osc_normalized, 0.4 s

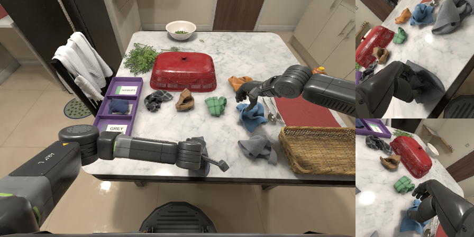R 513 -273 160, 0 0 -100, 94 34 0, 40, tips 15 20 124, 21 74 125, 4 74 125, -12 75 122, -28 77 109. L 334 -79 27, -8 3 -100, -92 37 9, 26, tips 15 -26 124, 21 -67 125, 4 -67 125, -13 -68 121, -27 -70 109. Base. Head 0 52. Camera 77 -2 644, 60 0 -80, 0 -100 0

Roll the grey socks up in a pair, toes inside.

[0.000, 0.000, 0.000, 0.000, 0.000, 0.000, 0.17, 0.000, 0.000, 0.000, 0.000, 0.000, 0.000, 0.000, 0.000, 0.000, 0.000, 0.000, 0.000, 0.000, 0.000, 0.000, 0.008, -0.007, 0.024, -0.108, -0.257, -0.001, 0.29, -0.001, 0.017, 0.000, 0.000, -0.018, 0.000, 0.000, -0.019, 0.000, 0.000, -0.018, 0.000, 0.001, -0.023, 0.000, 0.000, 0.000, 0.000, 0.000, 0.000]
